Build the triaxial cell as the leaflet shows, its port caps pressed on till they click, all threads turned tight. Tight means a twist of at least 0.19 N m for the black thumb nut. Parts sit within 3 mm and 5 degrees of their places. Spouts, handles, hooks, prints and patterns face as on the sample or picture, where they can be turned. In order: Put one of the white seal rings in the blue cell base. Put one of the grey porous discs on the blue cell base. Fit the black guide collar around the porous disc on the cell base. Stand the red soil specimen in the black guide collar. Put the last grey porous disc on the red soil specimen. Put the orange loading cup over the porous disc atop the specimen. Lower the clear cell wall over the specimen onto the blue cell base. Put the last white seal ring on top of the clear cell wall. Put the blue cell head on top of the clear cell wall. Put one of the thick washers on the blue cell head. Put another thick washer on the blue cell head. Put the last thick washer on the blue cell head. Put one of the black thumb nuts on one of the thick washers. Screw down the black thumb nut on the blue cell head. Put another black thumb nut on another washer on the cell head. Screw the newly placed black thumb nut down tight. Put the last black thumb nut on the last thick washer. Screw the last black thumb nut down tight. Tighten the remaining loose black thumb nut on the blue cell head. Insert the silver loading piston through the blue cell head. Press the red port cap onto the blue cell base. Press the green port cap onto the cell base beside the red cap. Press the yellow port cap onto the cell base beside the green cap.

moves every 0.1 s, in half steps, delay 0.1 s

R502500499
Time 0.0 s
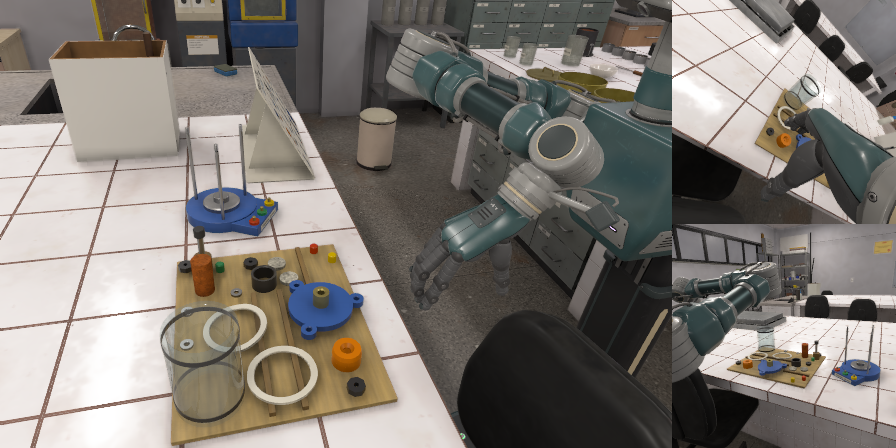C533 R549608372500600500403500475096t515488623i521606624m504606625r487607622l472604602e539554455

R502496499
R503486500e500486500
R504470499e500472500
R503458498e500462500
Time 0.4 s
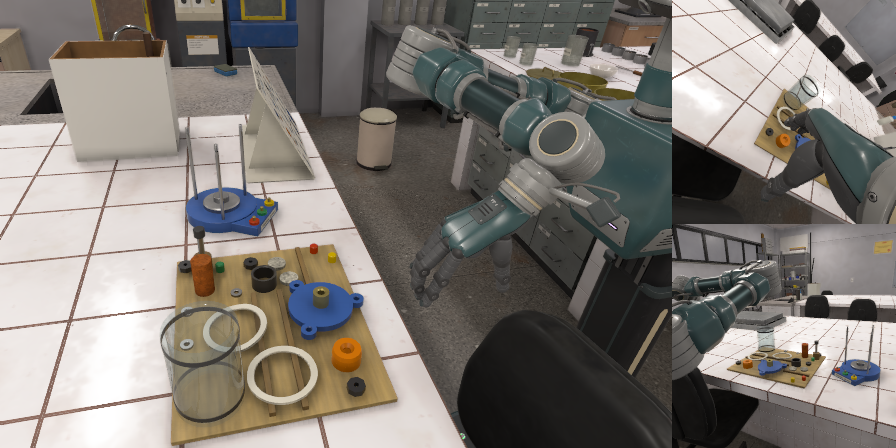C533 R548606372501600500403500475096t515488623i521606624m504606625r487607622l472604602e539553455

R502450499e501458502
R502454499e501458502
R503460500e500462500
R504462499e499464498
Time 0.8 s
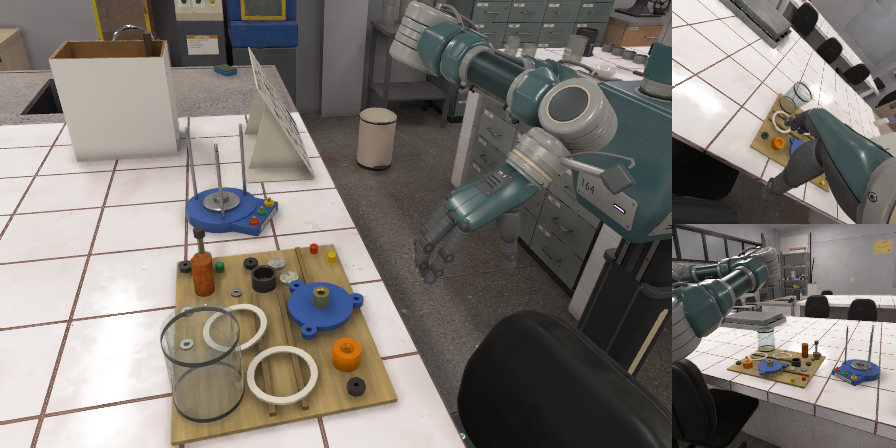C533 R548596372500600500403500475096t515488623i521606624m504606625r487607622l472604602e539544455

R504460499e499462498
R503458498e500460500
R502462499e500462500
R503464500e498464501
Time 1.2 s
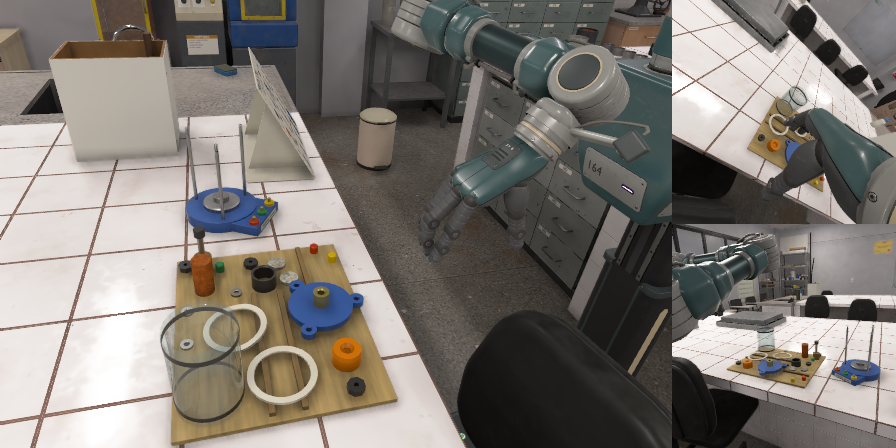C533 R548587372501600500403500475096t515488623i521606624m504606625r487607622l472604602e539535455

R503460500e498462501
R502458499e500460500
R502460499e500462500
R504466499e499466498
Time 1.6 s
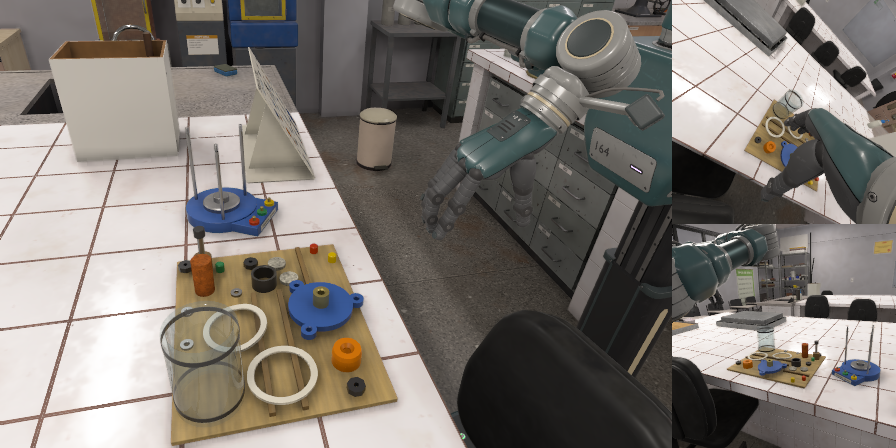C533 R548578372501600500403500475096t515488623i521606624m504606625r487607622l472604602e539526455

R504476499e496472498
Re497486500
hold
hold
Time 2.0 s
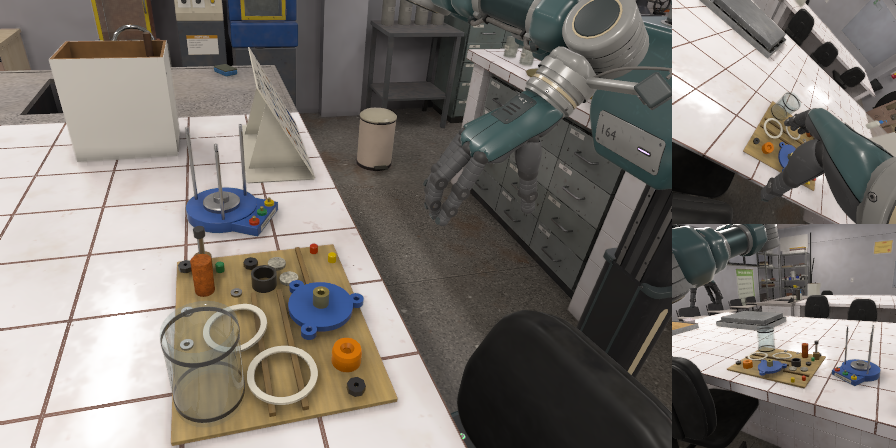C533 R549575372501600500403501475096t515488623i521606624m504606625r487607622l472604602e538520455

hold
hold
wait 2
R504502502499502496500
R505506506498506491500e498498511
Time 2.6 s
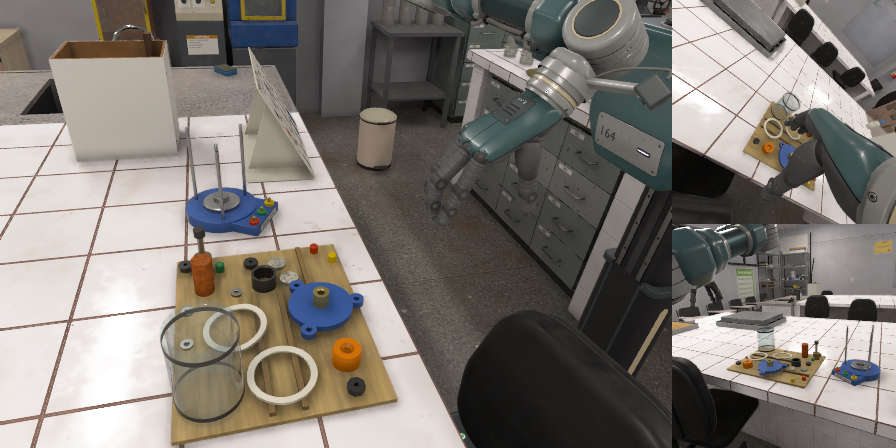C533 R549575372501600500403501475096t515488623i521606624m504606625r487607622l472604602e538520455

R506510511496508488500e498498517
R508510514494510482500e495500524
R510514517495512476500e495502529
R513514520492516473500e495502534
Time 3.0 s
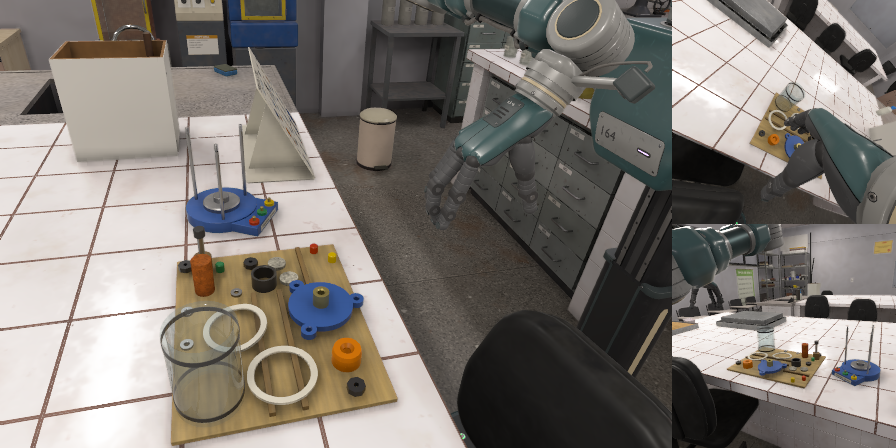C533 R550577375512599496402511481096t515488623i521606624m504606625r487607622l472604602e538520459

R517514522490522467500e495504539
R518514524489526463500e494502545
R521512524489528458500e495504549
R525506524486534455500e497506552
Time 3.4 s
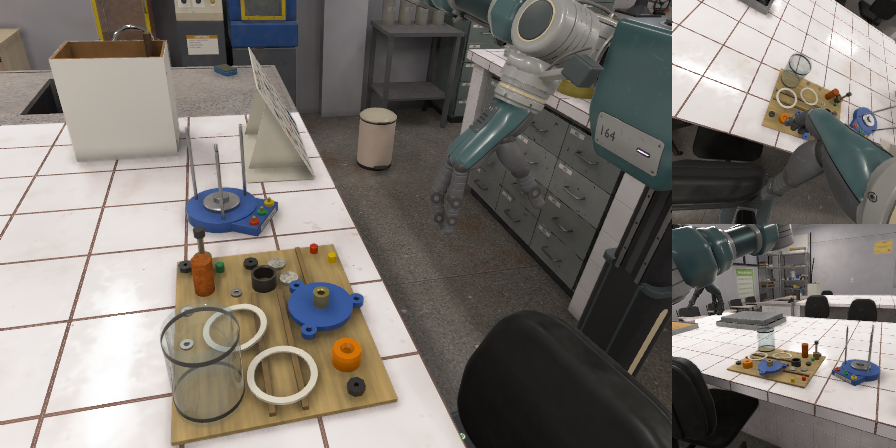C533 R554580380535592484407535496096t515488623i521606624m504606625r487607622l472604602e537520467

R528502524485540451500e499506558
R527494522485544446500e503504563
R524486519485548441500e503508568
R522478516485554436500e507510572
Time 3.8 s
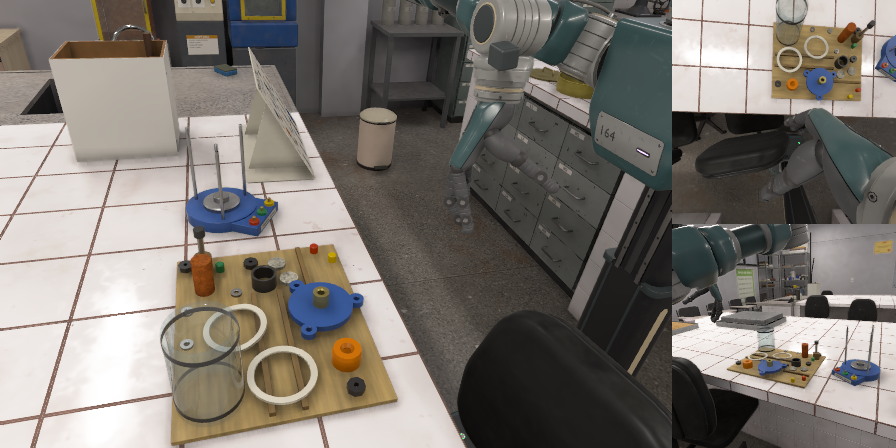C533 R560579384559570460429569516096t515488623i521606624m504606625r487607622l472604602e537521480

R518468514485560434500e511512574
R508458511484564429500e515514576
R497450510483570425500e520516583
R484444509484574422500e524518582
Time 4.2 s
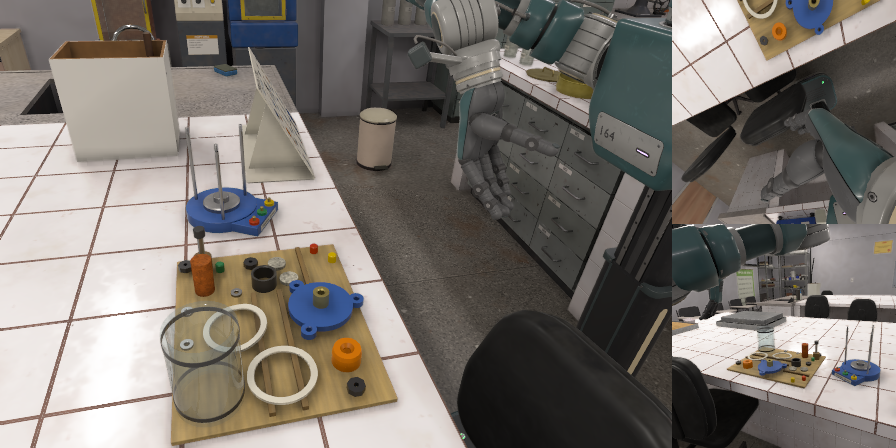C533 R562570386558531425484595527096t515488623i521606624m504606625r487607622l472604602e539523495

R468440511486576418500e529522581
R449438516484578412500e534524582
R431438525483580408500e540528583
R410440533481584402500e543530577
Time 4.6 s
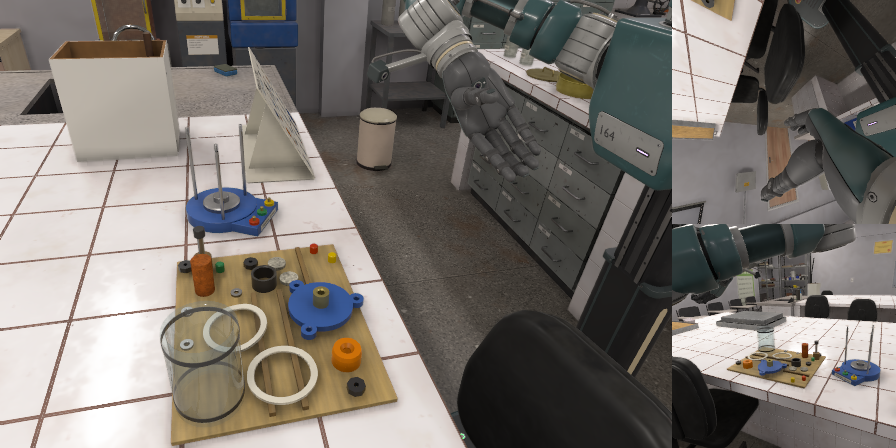C533 R551555388512496401555583503096t515488623i521606624m504606625r487607622l472604602e546527513

R391448545476588395500e547536575
R373460558472592391500
R366478569469590393500
R371494575468584401500
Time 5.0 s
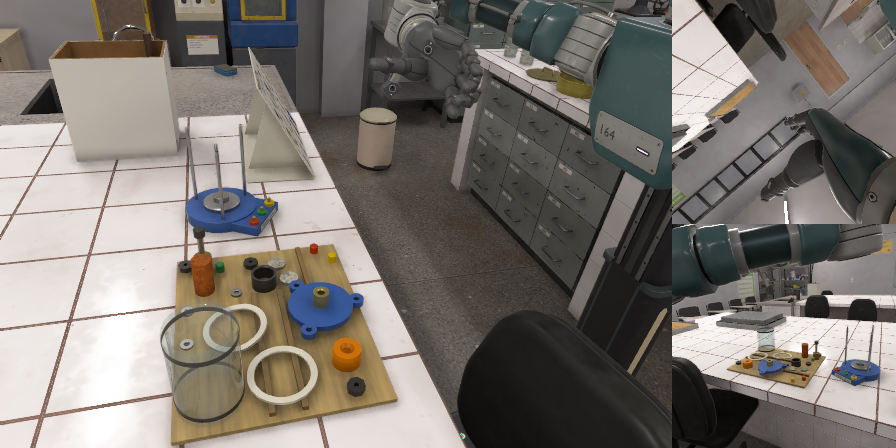C533 R523545400442499418580517443096t515488623i521606624m504606625r487607622l472604602e555533529

R380506580468580409500
R393516584467576417500
R408524587466574425500e519530518
R422530592465572431500e516524515
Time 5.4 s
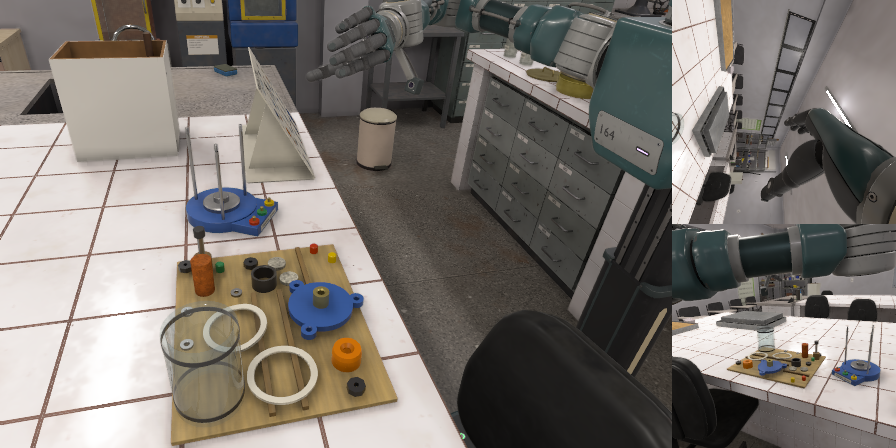C533 R496549420416535459526459413096t515488623i521606624m504606625r487607622l472604602e562540536

R434534595465570437500e514522512
R448540597465570441500e512526513
R462546599466570445500
R476548601466568448500
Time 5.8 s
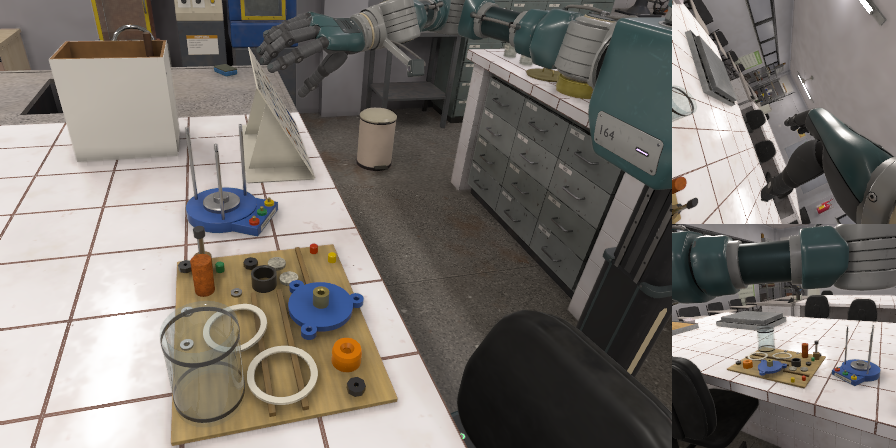C533 R482559443427568488457441432096t515488623i521606624m504606625r487607622l472604602e565545539

R489548598468568451500
R501546594472566456500e512516509
R512544589475564461500
R521542584478562464500
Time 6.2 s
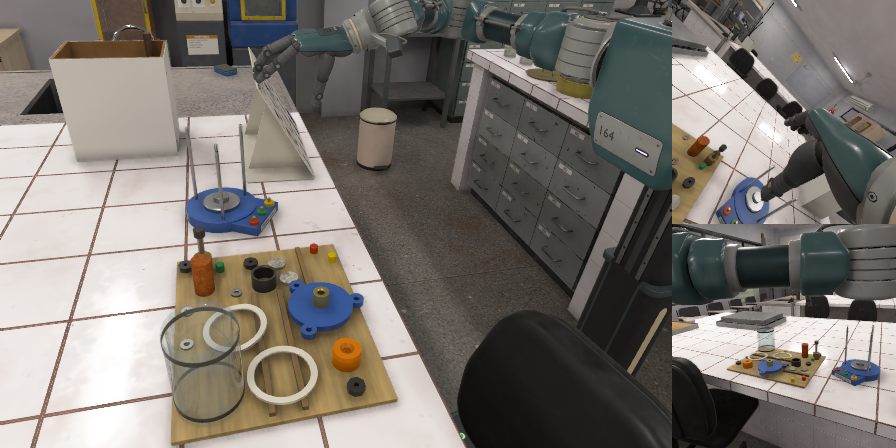C533 R481571466453588499414454479096t515488623i521606624m504606625r487607622l472604602e569548542

R526538578481560469500
R531534571484558472500
R537530565486554475500
R539524558490550477500
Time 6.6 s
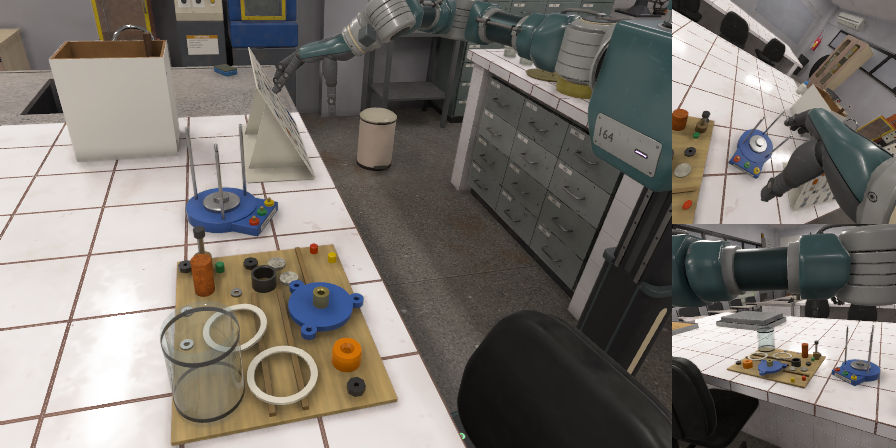C533 R488580483476597501406477526096t515488623i521606624m504606625r487607622l472604602e572549544

R540520553493546480500
R538516547495542484500
R536512541496536485500
R533508533498530487500
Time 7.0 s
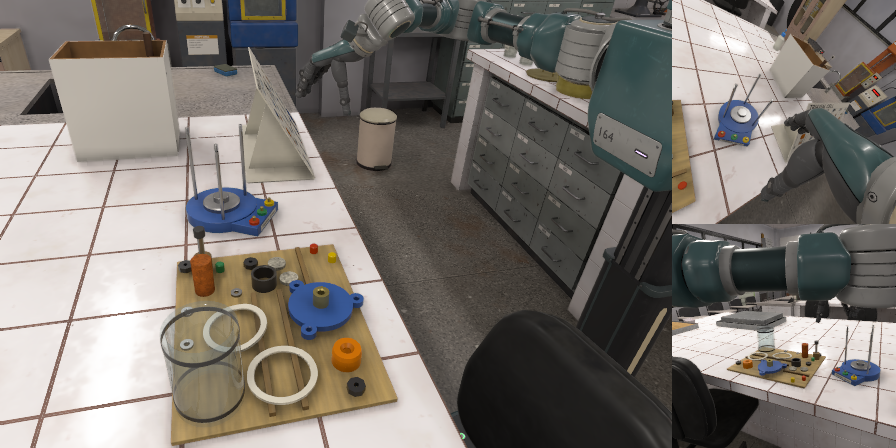C533 R497585495490600500418492557096t515488623i521606624m504606625r487607622l472604602e574549546

R531506527499526488500
R526504521501522492500
R522502516501518494500
R516500511499512496500
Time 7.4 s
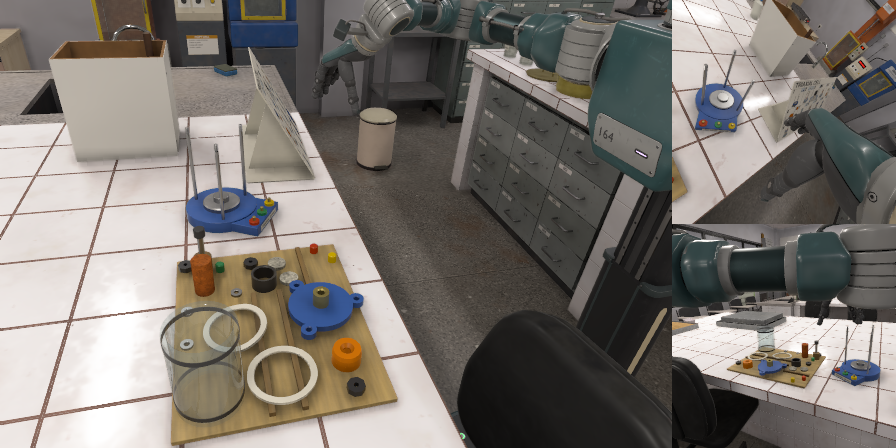C533 R503587501498600500430498572096t515488623i521606624m504606625r487607622l472604602e575549546

R512500506500508497500
hold
hold
hold
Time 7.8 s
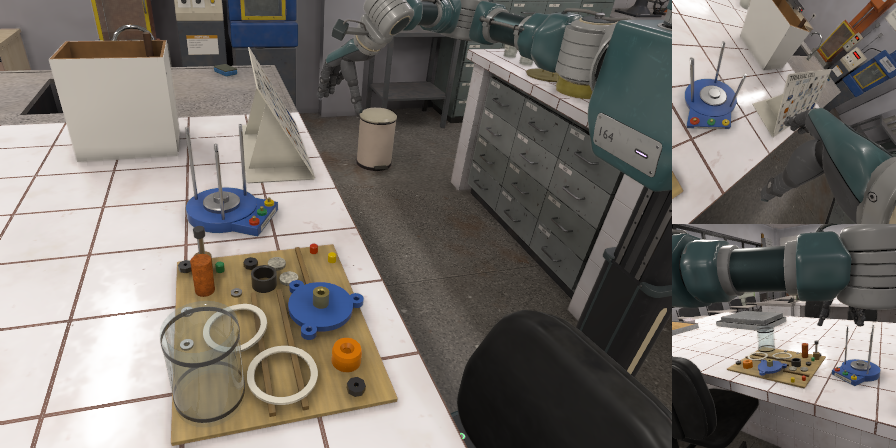C533 R504587503500600500434500575096t515488623i521606624m504606625r487607622l472604602e576549546

hold
hold
R505498496
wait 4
Ri501500500r500487501l500497502
Ri502500500m501500500r500460494l502476507
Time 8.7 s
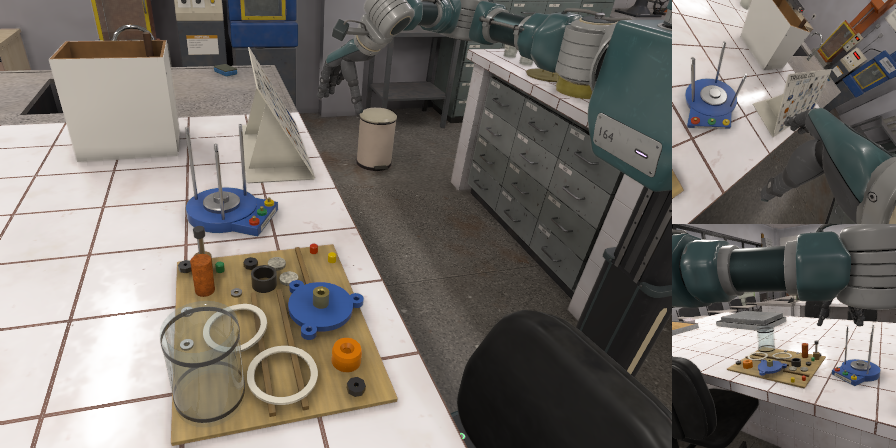C533 R505587502500600500434500575096t515488623i521606624m504606625r487607622l472604602e576549546

Ri502500500m502500500r502439468l506444494
Rm502500500r503449451l507439465
Rr502475453l504462454
Rr501495474l502490464
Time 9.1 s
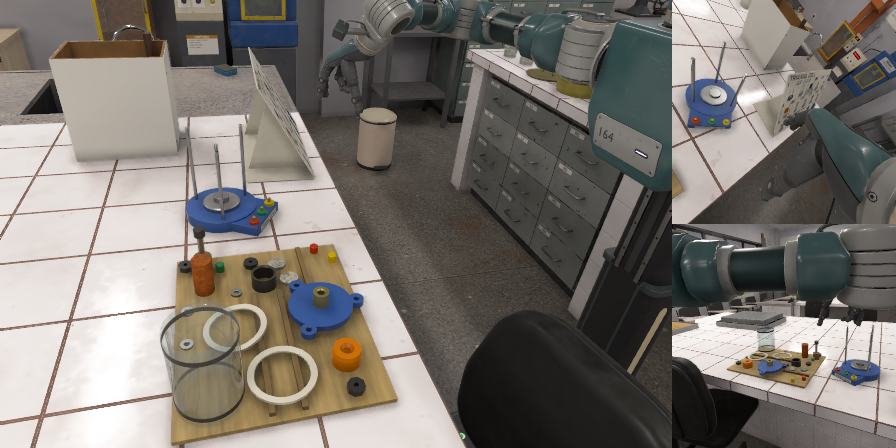C533 R505587502500600500434500575096t515488623i523606624m506606625r489545593l477549597e576549546

Rr500500490l500500488
R503498498t500501500i501497501m500499500l501501495
R506498485t500506501i501490501m500493500
R510500470500498500500t500511501i500485501m500488500
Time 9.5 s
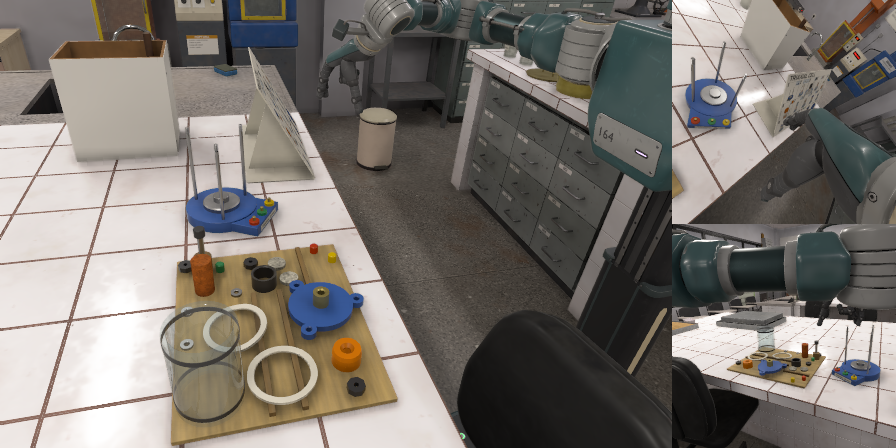C533 R505587502500600500434500575096t515488623i523605624m506606625r490540567l479538562e576549546

R515502446t500514501i500488500m500488500l500500499
R518504424500496500500t500508500i500496500m500490500
R521506412500496500500t500505500i500498500m500495500
R523506408500496500500t500503500i500498500m500499500
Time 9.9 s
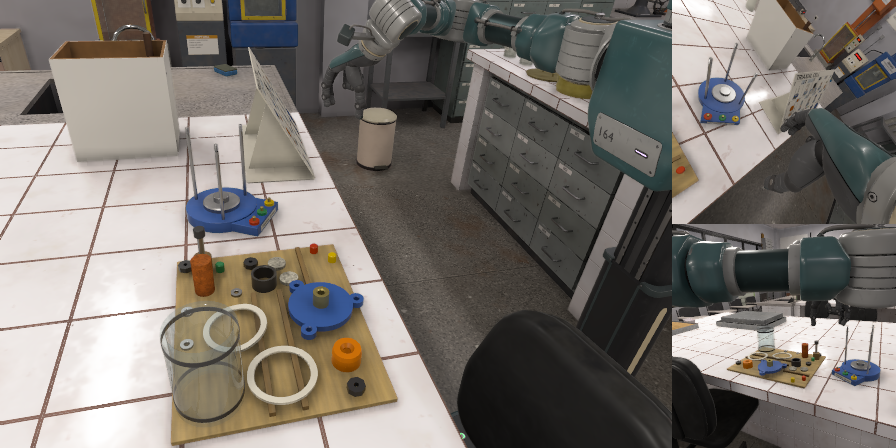C533 R507587492500600500433500574075t515502624i524590625m506593625r490540566l479539560e569550542

R522504413500496500500t500508501i500495500m500498500r500500498l500500499e447498457
R519504426499496498500t500501500i500500499m500499500r500501500e455486461
R516502448i500501500r500501500
R510500470500498500500r500500501l501500500
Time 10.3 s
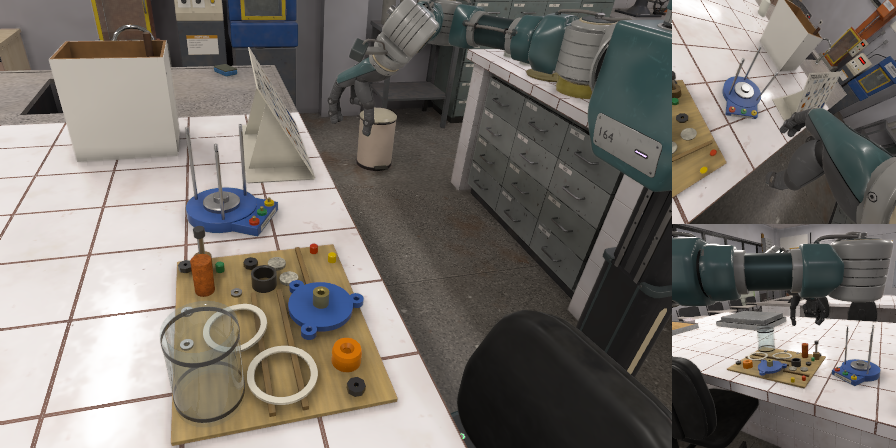C533 R511589473500600500430500572066t515507625i524587625m506590625r490540565l478539559e557549533

R508500487
R504498495
hold
hold
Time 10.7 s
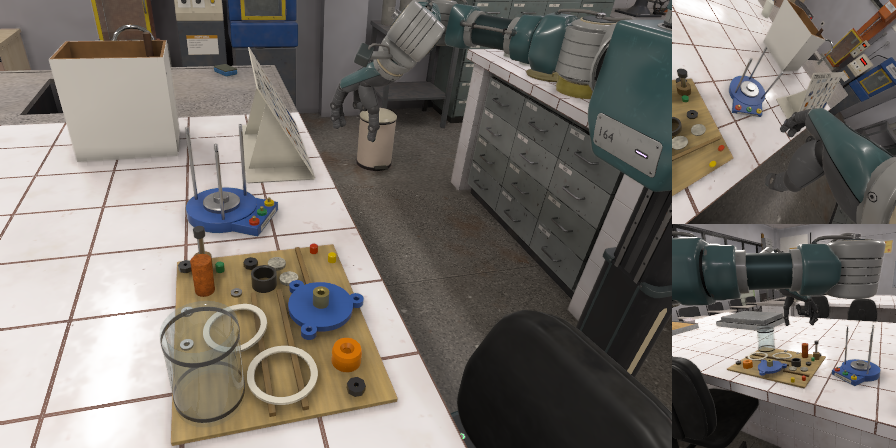C533 R512589470500600500430500571070t515504624i524589625m506590625r490540566l479539559e555549530

hold
B503496504
B509488514
B517478526
B524469537
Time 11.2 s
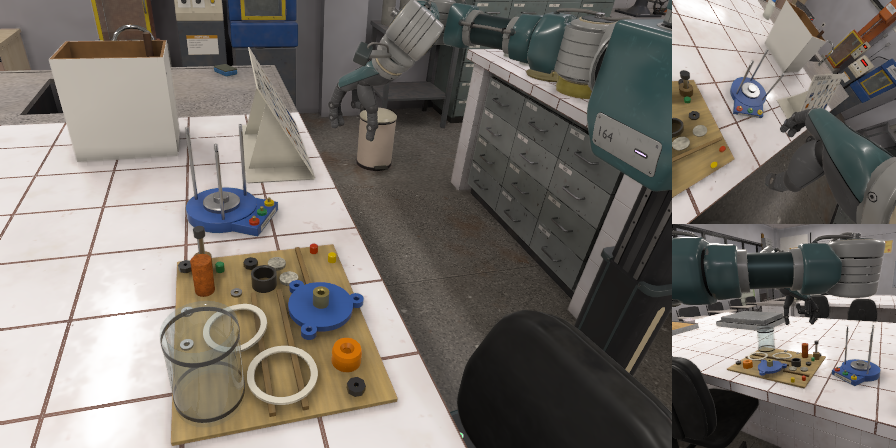C533 R510589468500600500429500570070t515504624i524589625m506590625r490540566l479539559e551549530

B529463544
B532460547
B532460547
B529464543
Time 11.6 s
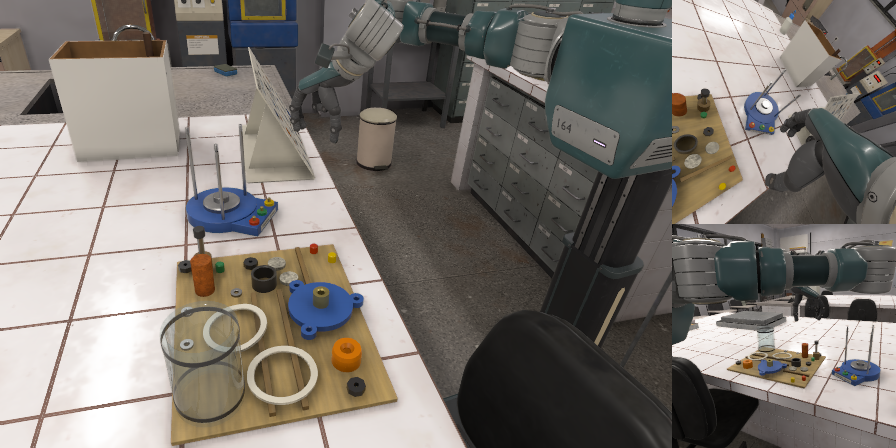C533 R491589464500600500421500561070t515504624i524589625m506590625r490540566l479539559e525549530

B524470536
B517478526
B509488515
hold
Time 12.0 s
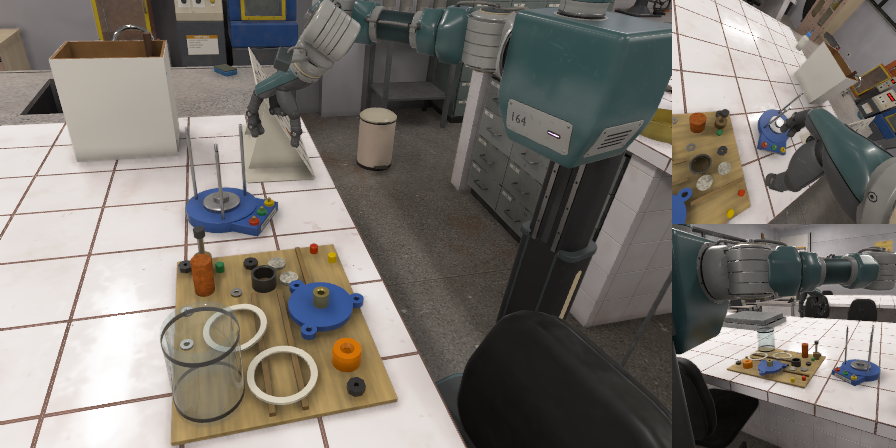C533 R474589457500600500414500551070t515504624i524589625m506590625r490540566l479539559e500549526

hold
hold
hold
hold
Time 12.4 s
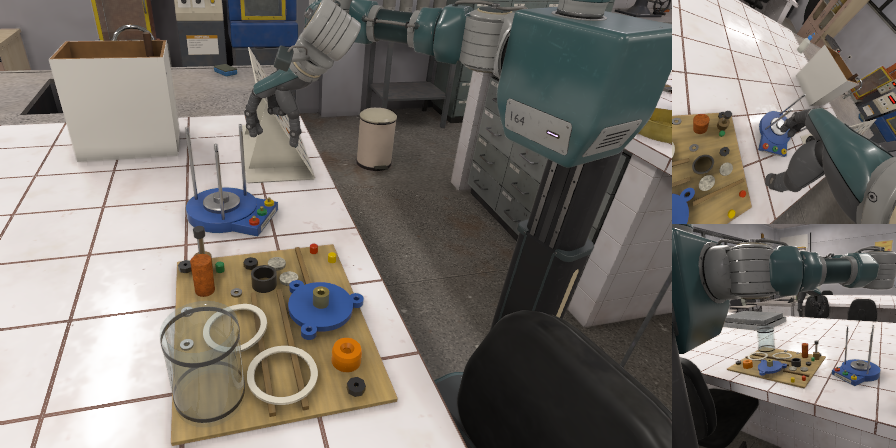C533 R475588456500600500414500550070t515504624i524589625m506590625r490540566l479539559e499549525

hold
hold
hold
R501508492500490500500t500503500i500498500m500498500e502496506
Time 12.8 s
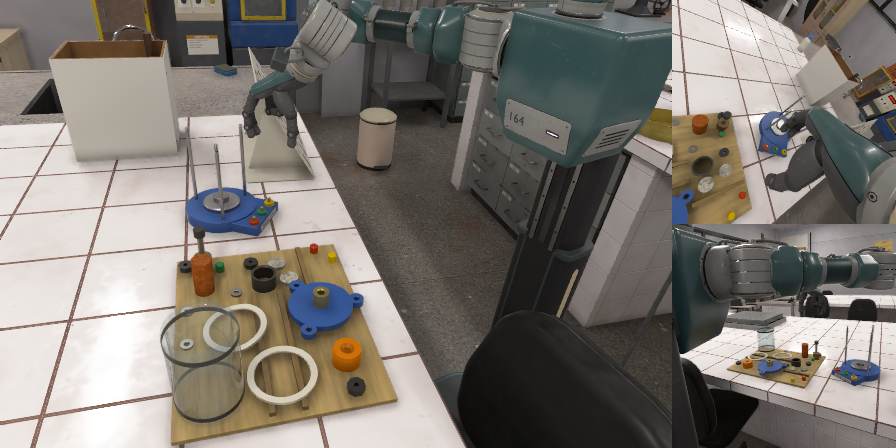C533 R473589456500600500414500551070t515504624i524589625m506590625r490540566l479539559e499549526

R498518484499480498500t500508500i500492500m500492500
R497526480497472500500t500512500i500488500m500488500e505496514
R496530475497466500500t500512500i500488500m500488500e509502516
R497530472497462500500t500511500i500488500m500488500e508506514
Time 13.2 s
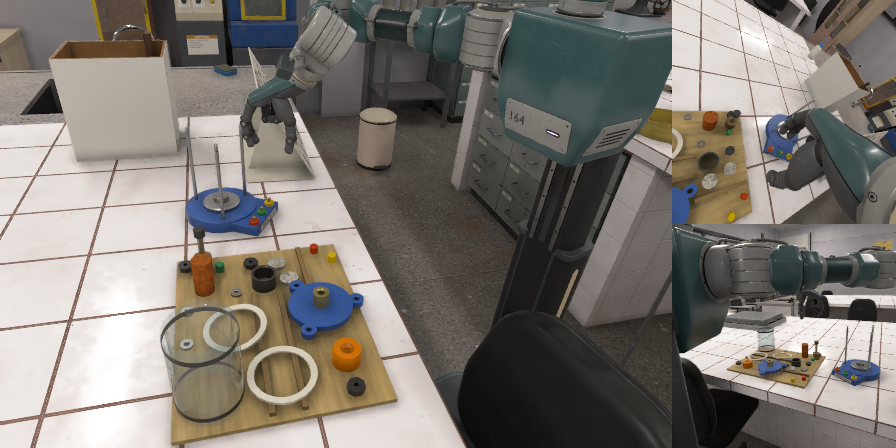C533 R473593453501600499408501539056t515511624i524582626m506583625r490540566l479539559e500549527

R495532471497462500500t500510500i500488500m500488500
R494532472497464500500t500509500i500494500m500493500
R495534474497464500500t500504500i500494500m500495500
R497532472497462500500t500503500i500497500m500497500
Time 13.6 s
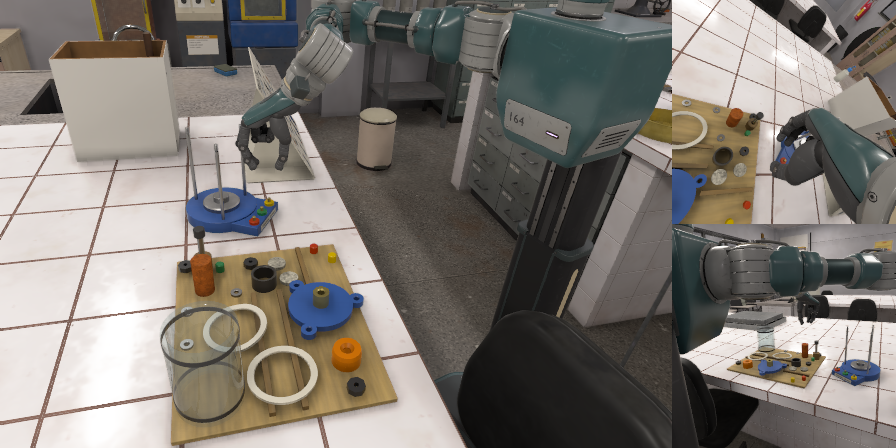C533 R471600447502600498401502512030t515524624i524568626m506569625r490540566l479539559e501551529

R497530472497462500500m500498499
R495532474497464500500t501511497i499494498m500494498r500500498l500500499
R494532472497464500500t500501500i500499500m500499500r500500499l500500501
R494534472496464498500t500507498i500497499m500497499r500500499l500500499
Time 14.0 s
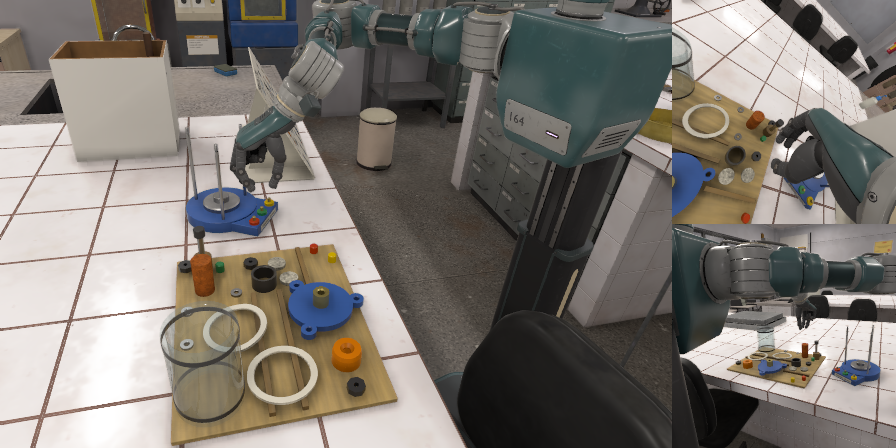C533 R469607441503600497401503483021t515528624i524564625m506565624r490540566l479539559e502553530

R495532474496464498500t499496501i500503501m500502501r500500501l500500501
R497532472497464500500
R497532472497462500500
R494532472497462500500
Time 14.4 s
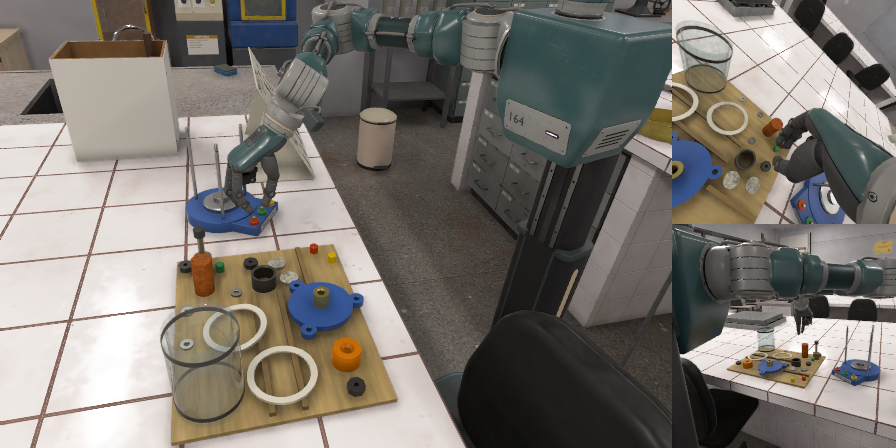C533 R468615435505600497410503457020t515530624i523564625m506564625r490540566l479539559e502556530

R494532472497464500500
R495532471497464500500
R495532474497464500500
R495532474497464500500
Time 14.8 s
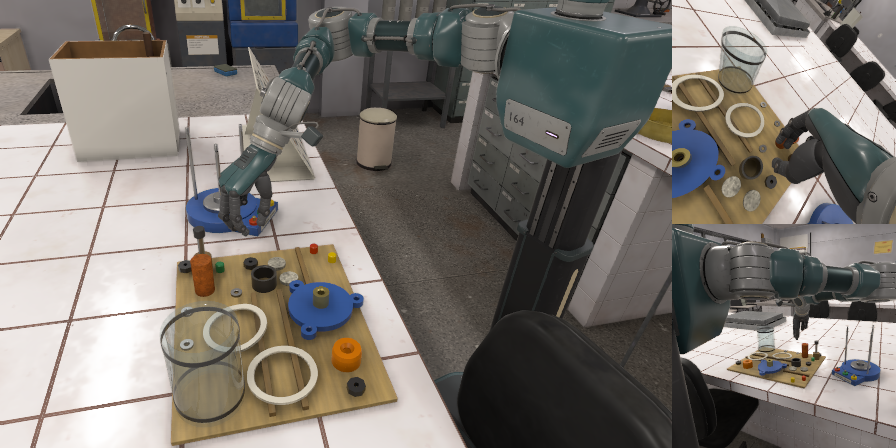C533 R466622429507600497426503433022t515528624i523565626m506565625r490540566l479539560e501559527

R497532472497462500500
R494532472497462500500
R494532472497464500500
R494532472497464500500
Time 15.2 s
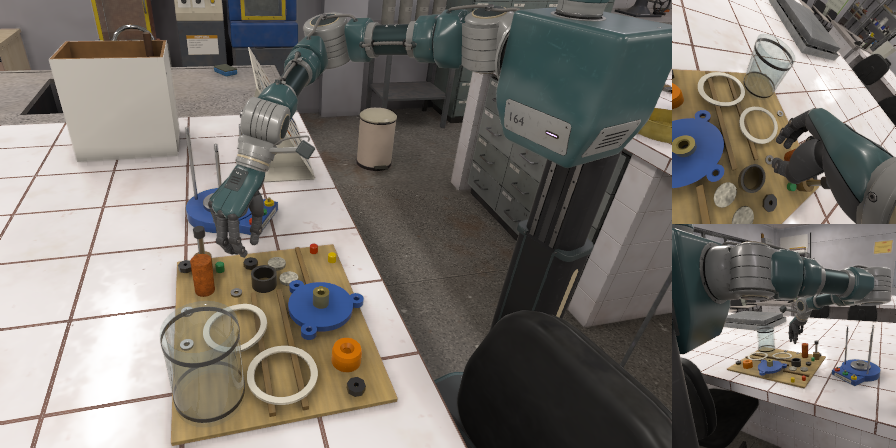C533 R464629423509600497447502415022t515528624i523565626m506565625r490540566l479539560e498561522

R497532472497462500500
R497534472497462500500
R495538474497464500500
R497544480497472500500e494530459
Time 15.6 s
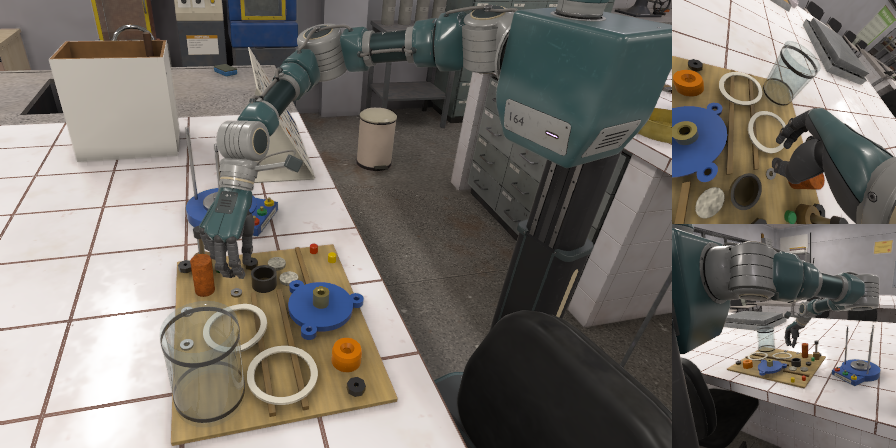C533 R462637417510599498472501404022t515528624i523565626m506565625r490540566l479539560e496566514

R500544487500482500500
R502526496
R503508498
R503498500498500501500
